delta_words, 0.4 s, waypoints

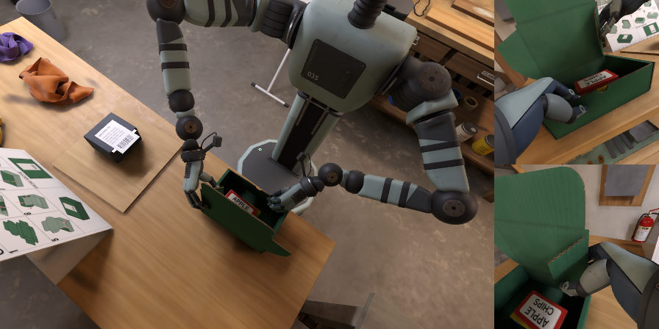R -24 664 219, 65 63 -43, -55 0 -83, 37, tips 12 12 104, 18 61 105, 3 61 105, -11 60 102. L 156 754 256, -57 81 17, 54 21 82, 0, tips 13 -33 103, 18 -42 105, 3 -41 104, -11 -40 102. Base. Camera 805, 10 89 44, 99 -11 0

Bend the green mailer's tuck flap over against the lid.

R right 7 near 6 tipaway 0 close 28t502520497i500487498m500492498r500494499 L right 1 down 8 away 2 tipright 1t502466479i497525485m501509495r502507496 B500500500
